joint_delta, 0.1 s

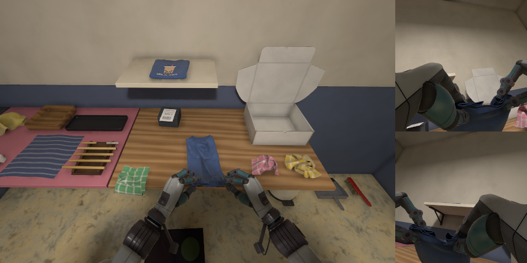R joints -3 31 -14 118 -10 13 53, 529 -113 906, 64 64 -42, 53 3 85, 0, tips 21 46 155, 30 65 156, 5 64 154. L joints 1 23 -23 119 -3 5 35, 530 10 907, 66 -62 -43, -52 4 -85, 0, tips 22 -43 154, 30 -63 155, 5 -63 155. Torso joints 524. Base. Head 0 43. Camera 165 0 1504, 73 0 -68, 0 -100 0

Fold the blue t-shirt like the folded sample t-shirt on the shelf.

R500526494539514432520501t502521493i499486495m500496498 L503510498535514434513501t501481494i499513495m501506497 B500500500 E499500
